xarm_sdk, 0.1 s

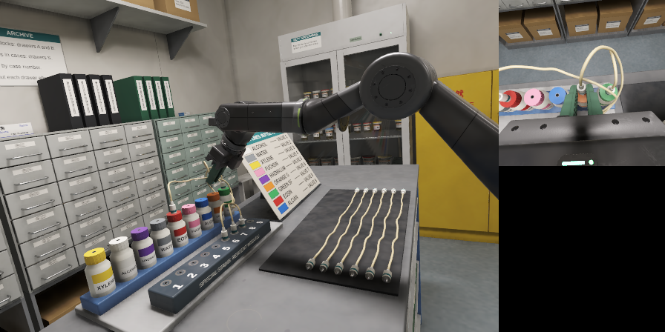R 884 -132 171, 66 0 -75, 0 -100 1, 14. Base. Camera 331 519 356, 53 -82 -19, -85 -52 -13
arm.set_servo_cartesian([884.3, -132.0, 171.4, 179.6, -41.7, 0.4])
arm.set_gripper_position(105)
base.move(0.0, 0.0, 0.0)

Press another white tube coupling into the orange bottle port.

arm.set_servo_cartesian([885.3, -131.4, 170.7, 179.6, -42.0, 0.3])
arm.set_gripper_position(3)
base.move(-0.2, -0.2, 0.0)
